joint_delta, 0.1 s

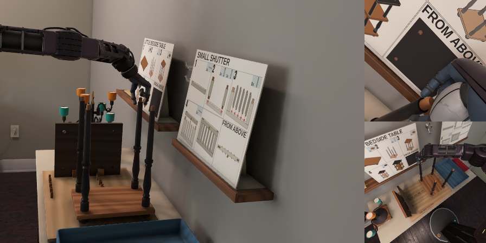R joints 89 8 -98 56 64 -58 55, 675 6 412, 0 -1 -100, 100 5 0, 17, tips 11 18 104, 13 59 105, 6 37 57, -8 34 51, -18 34 46. Torso joints 901. Base. Camera 271 -1474 707, 36 91 -23, 93 -35 9

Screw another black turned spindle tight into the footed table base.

R470533570464641580126499t500501500i500500500m499500505r500500503l500500502 B500500500
